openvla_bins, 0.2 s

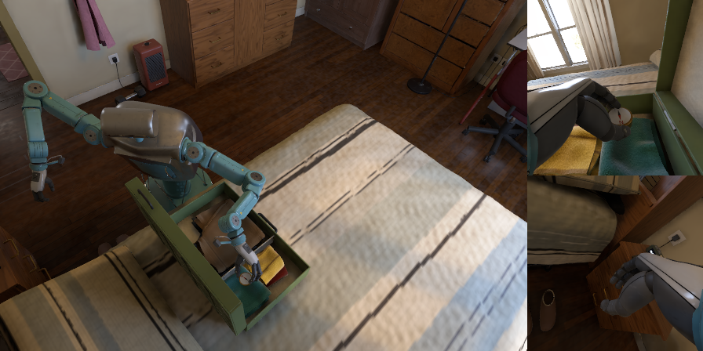R -978 85 1514, -7 56 83, -19 81 -56, 36, tips 15 21 124, 21 72 125, 4 72 125. L -70 396 1289, -14 94 30, -91 -25 35, 41, tips 15 -18 125, 22 -71 125, 4 -77 126. Base. Camera 1409, 7 -61 -79

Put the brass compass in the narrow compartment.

128 128 128 128 128 128 98 128 128 128 128 128 128 128 128 128 128 132 128 128 128 128 70 128 128 128 128 128 128 128 128 128 128 128 128
